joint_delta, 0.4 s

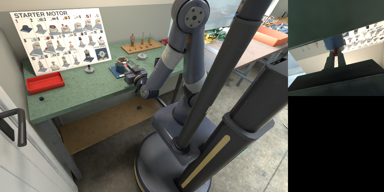R joints -64 28 132 -116 81 -17, 385 212 916, 100 1 0, -1 100 1, 13. Torso joints 353. Base. Camera -227 519 1353, 59 -43 -69, -51 -85 9

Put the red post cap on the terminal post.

R517503495484495501496
